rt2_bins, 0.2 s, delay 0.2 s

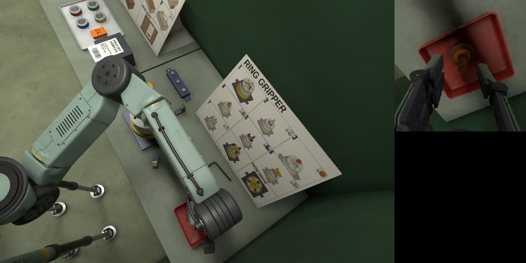R 608 -227 109, 0 1 -100, 92 -39 0, 44. Base. Camera 537 -190 760, 24 27 -93, 90 -42 11

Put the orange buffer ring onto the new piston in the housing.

0 128 128 128 128 128 128 161 128 128 128
